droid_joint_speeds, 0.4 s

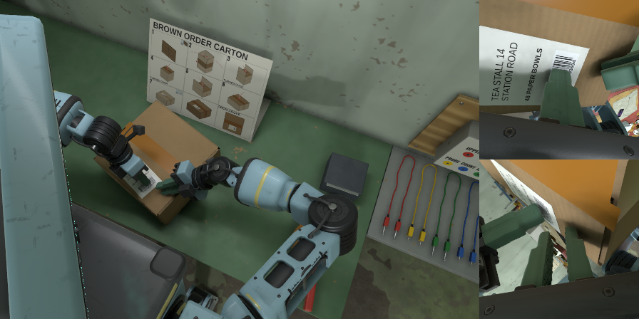R joints 91 26 -112 105 -35 31 27, 294 60 147, -41 78 -48, -17 -58 -80, 15. L joints 94 50 -105 131 -98 59 65, 294 121 142, -9 -34 -93, -25 -90 36, 0. Torso joints 502. Base. Camera 101 -272 1054, 37 17 -91, 42 -91 0

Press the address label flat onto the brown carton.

[0.00, 0.00, 0.00, 0.00, 0.00, 0.00, 0.00, 0.85, 0.00, 0.09, 0.00, -0.01, 0.05, 0.01, -0.11, 1.00, 0.000, 0.000, 0.000, 0.000]
